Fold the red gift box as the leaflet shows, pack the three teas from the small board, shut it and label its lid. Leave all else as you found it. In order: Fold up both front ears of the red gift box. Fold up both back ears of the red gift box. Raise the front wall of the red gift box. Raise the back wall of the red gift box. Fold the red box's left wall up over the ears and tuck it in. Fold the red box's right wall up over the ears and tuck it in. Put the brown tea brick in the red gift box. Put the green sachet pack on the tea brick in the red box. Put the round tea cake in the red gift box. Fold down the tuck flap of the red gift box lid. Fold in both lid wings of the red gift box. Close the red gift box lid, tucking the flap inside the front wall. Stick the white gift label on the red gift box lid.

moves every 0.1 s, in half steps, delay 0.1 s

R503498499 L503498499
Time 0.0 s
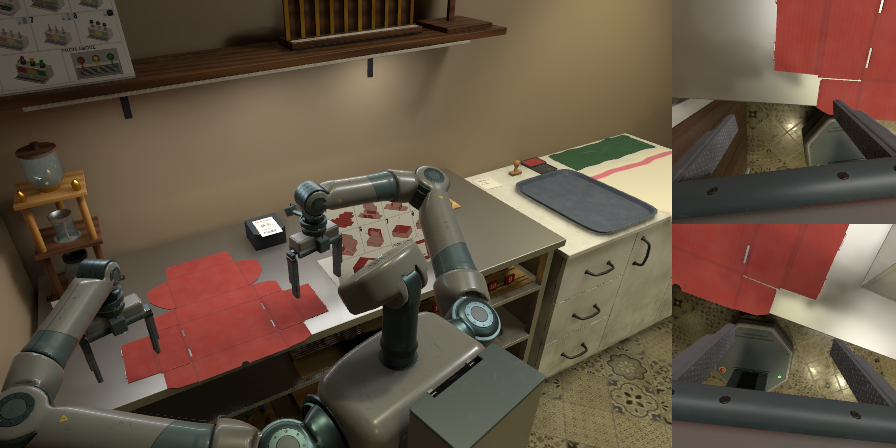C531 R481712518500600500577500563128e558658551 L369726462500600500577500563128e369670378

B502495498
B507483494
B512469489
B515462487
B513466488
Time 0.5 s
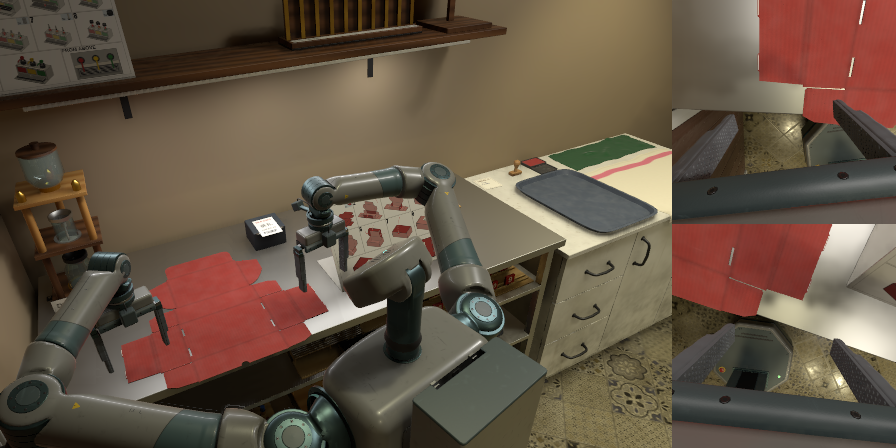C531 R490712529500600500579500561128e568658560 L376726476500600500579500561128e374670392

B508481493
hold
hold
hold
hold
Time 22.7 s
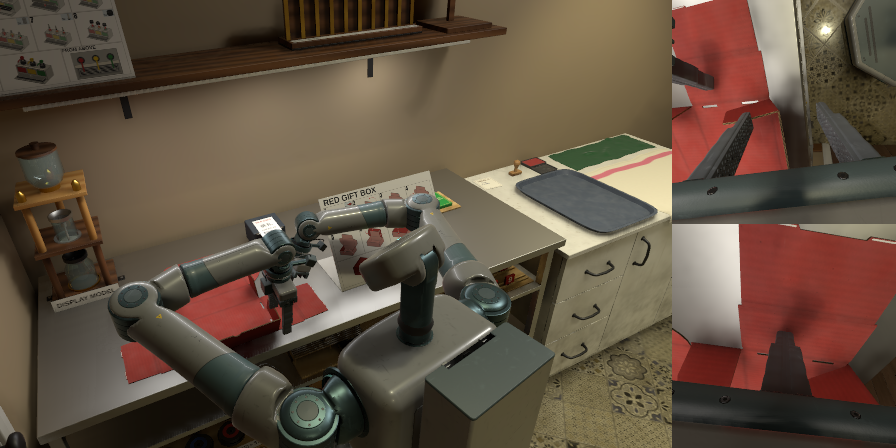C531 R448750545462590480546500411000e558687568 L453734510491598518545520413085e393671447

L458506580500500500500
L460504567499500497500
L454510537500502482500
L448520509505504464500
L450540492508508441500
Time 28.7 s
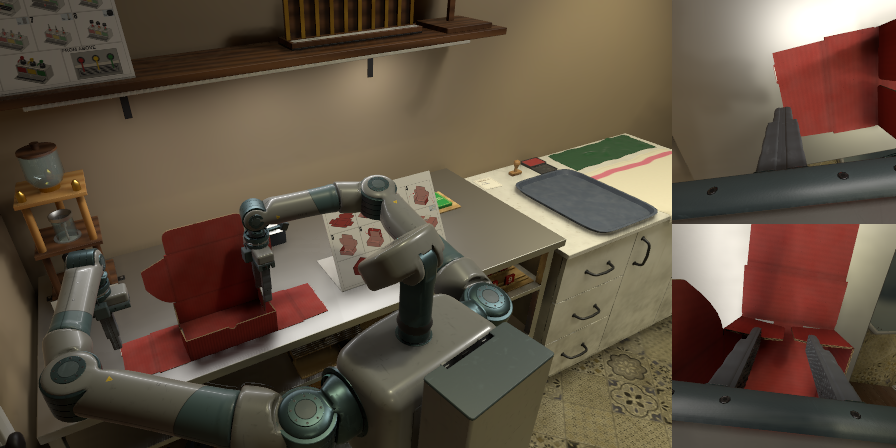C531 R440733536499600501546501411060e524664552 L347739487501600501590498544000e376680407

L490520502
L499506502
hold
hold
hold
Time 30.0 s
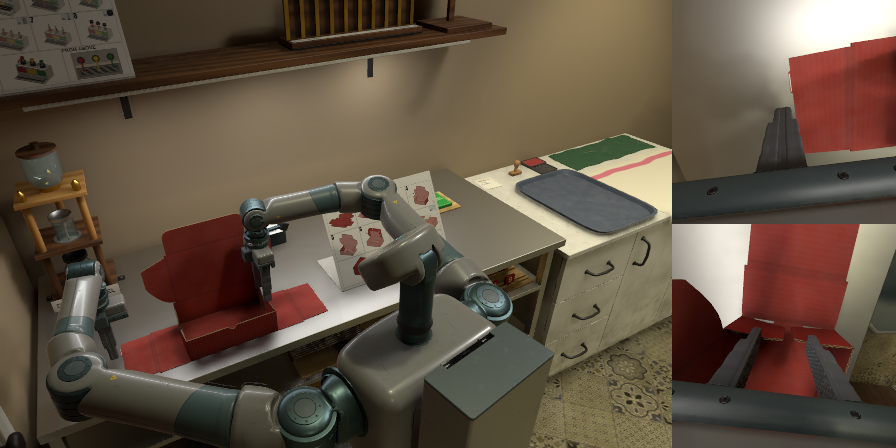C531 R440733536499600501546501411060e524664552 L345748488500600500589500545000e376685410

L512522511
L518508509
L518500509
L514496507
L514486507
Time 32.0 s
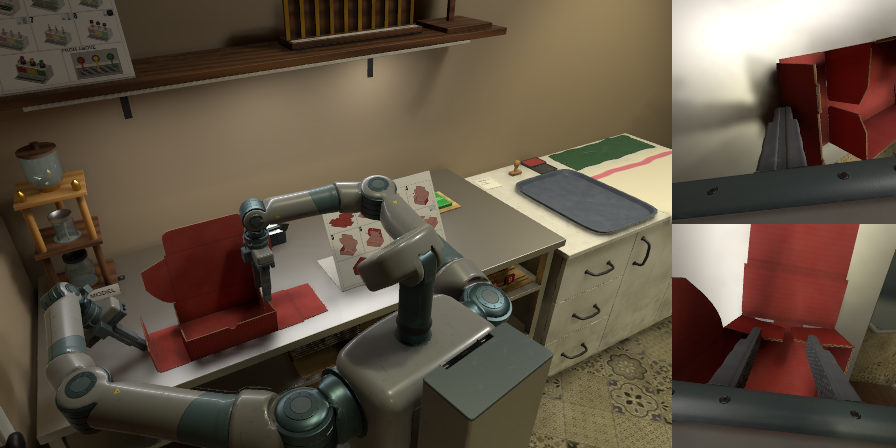C531 R440733536499600500546501411060e524664552 L362747498550583525574444537000e377695411

hold
hold
hold
L512488506497500505500
L520470510495500509500
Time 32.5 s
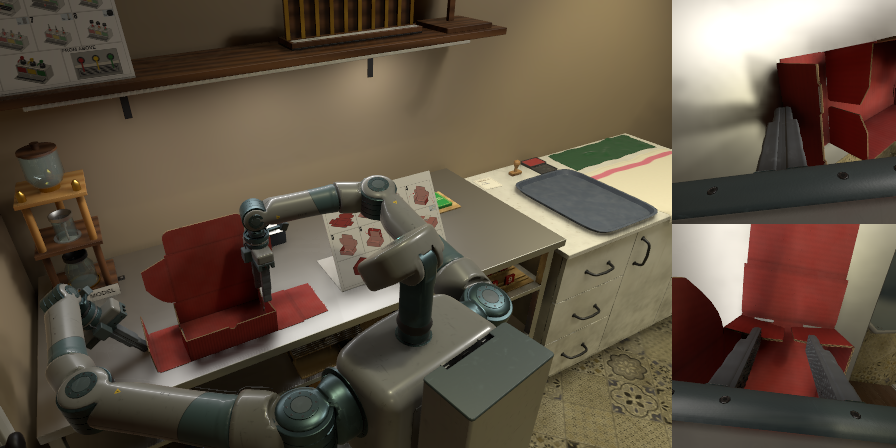C531 R440733536499600500546501411060e524664552 L362748498550583525574444537000e377695411

L528450515494500511500
L538436518494502511540
L547434522493502514540
L558438528491502518540
L573454533492500516520
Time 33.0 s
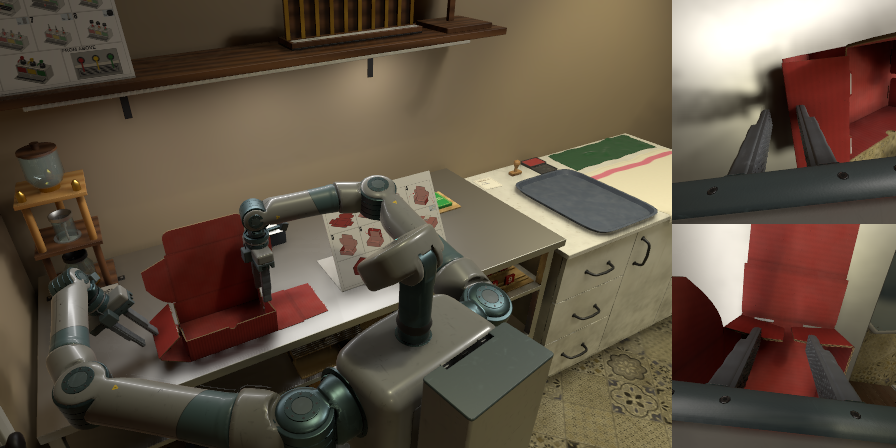C531 R440733536499600500546501411060e524664552 L368738501544587522578451539054e376688411

L585474540494500512500e505476521
L591492543e506488519
L587506545501500507500e505494516
L574516545517498524500
L557520546532496546500
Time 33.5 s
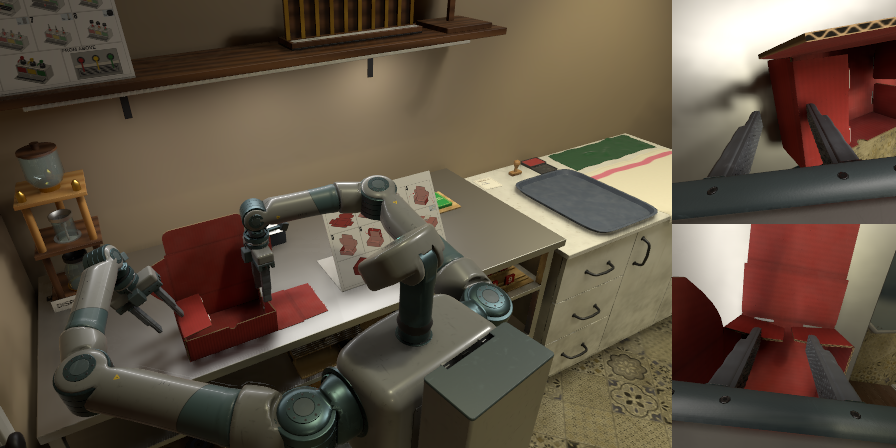C531 R440733536499600500546501411060e524664552 L383733509537591520581458541059e377685413

L532526542545494564500
L511532540550490573492
L495532536551486571500e491512443
L489528535552484565500e494518456
L482522535555484558490e494534463
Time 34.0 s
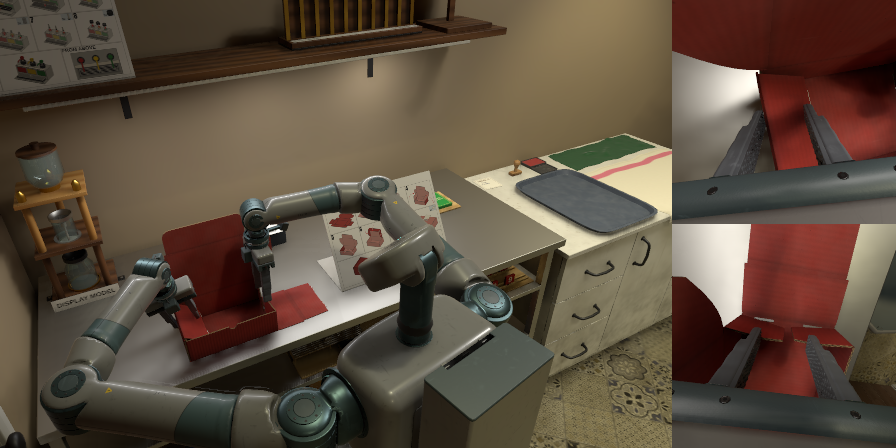C531 R440733536499600500546501411060e524664552 L387740516494588546591486539052e375686401

L474520536556486552484
L473520535555490542466
L471516525540494527500
R506540497 L477516513
L480516508
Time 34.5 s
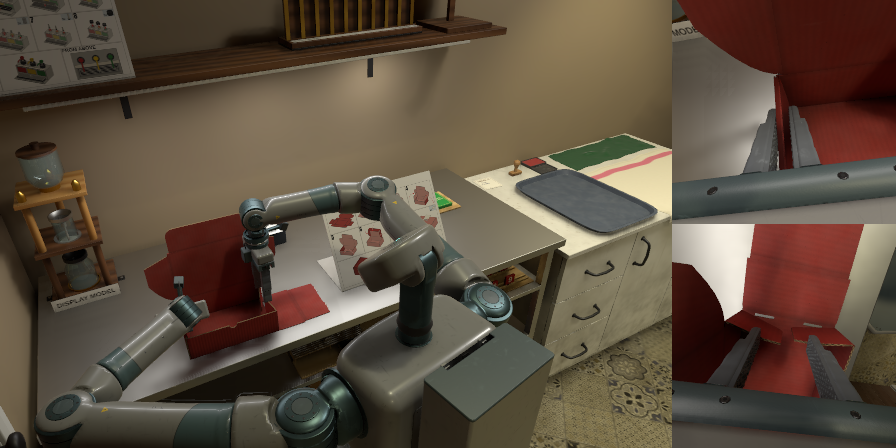C531 R440733536499600500546501411062e524664552 L381742520467562571590499543012e375695393

L483518507
L483524507
L486532506
L487542504497496501497
L487550502
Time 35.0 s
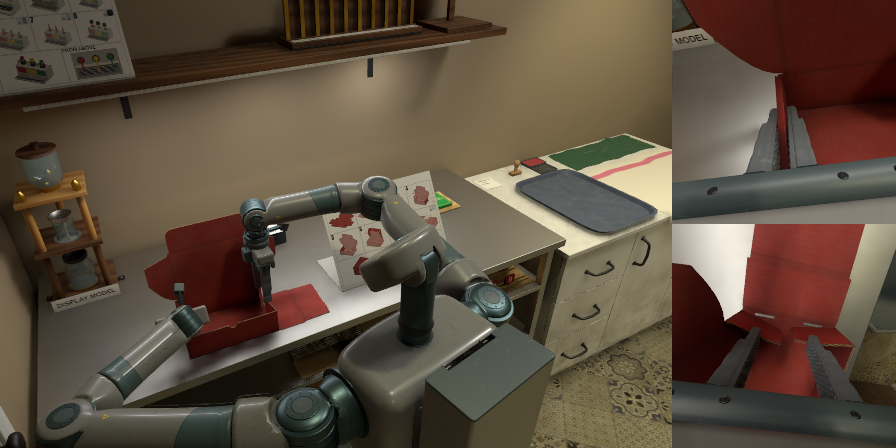C531 R440733536498600500546501411062e524664552 L381744521466559573590499543010e375698393

L490552502
L491546500497494501503
L491542500497494501497
hold
hold
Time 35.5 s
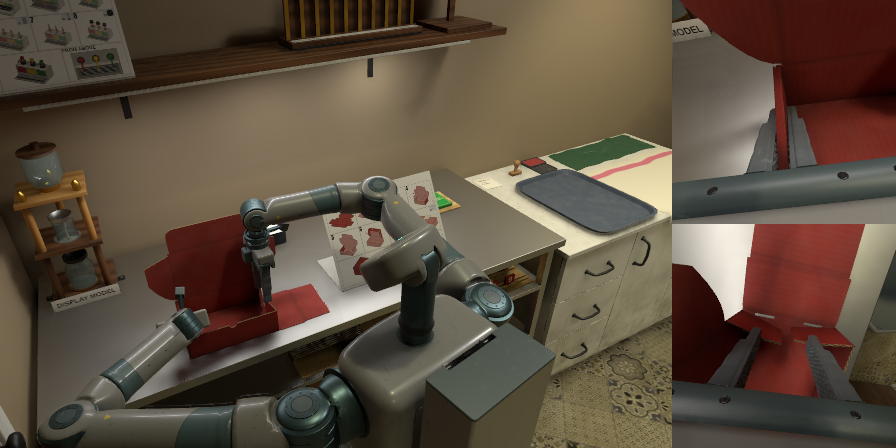C531 R440733536498600500546501411061e524664552 L381747521466561572590499543009e375698394

hold
hold
L488536501
L487536502
L487538502
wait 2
L487540502503496504503
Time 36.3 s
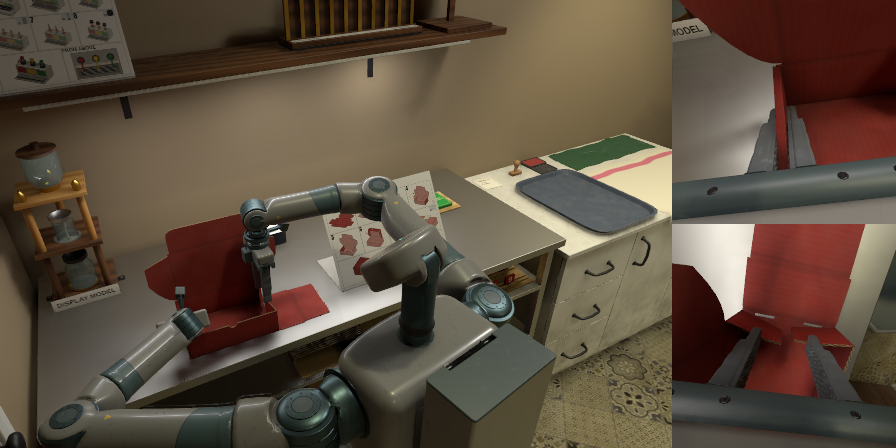C531 R440733536498600500546501411061e524664552 L381747521466561572590499543009e375699394

L487540500
L486536502506496505500e502522496
L485536503511496506500
L485536503
L485538503
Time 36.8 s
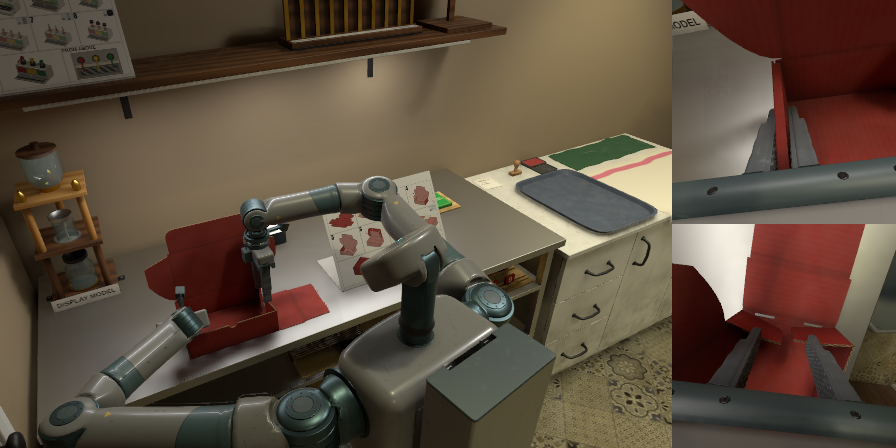C531 R440733536498600500546501411060e524664552 L381749521467564569590500543012e375697395

hold
L485538503
L485538503513496505500
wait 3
R508522497 L488526505
R509506496 L490514506510498503500
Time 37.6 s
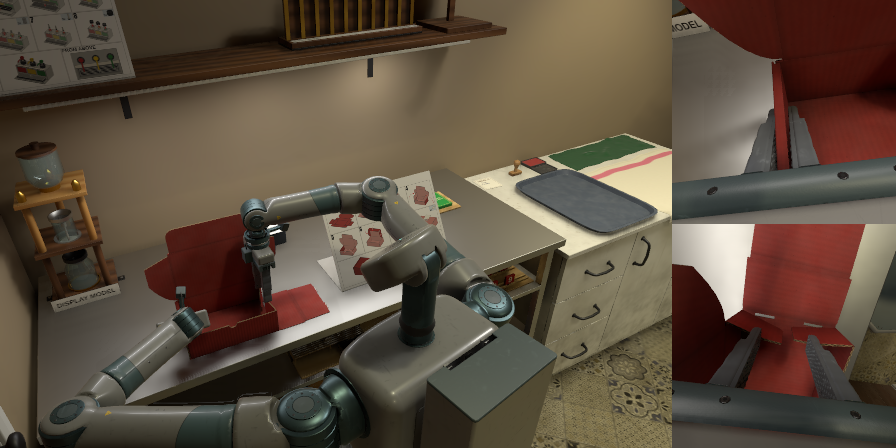C531 R440733536498600500546501411060e524664552 L380748521466563570590501543012e375697395

R511488492 L490506506
R512472490501496498460 L487502504
R515466485501480498460 L468500497511498506500
R515464485500460500460 L447502484
R516476481500434500476 L422504468
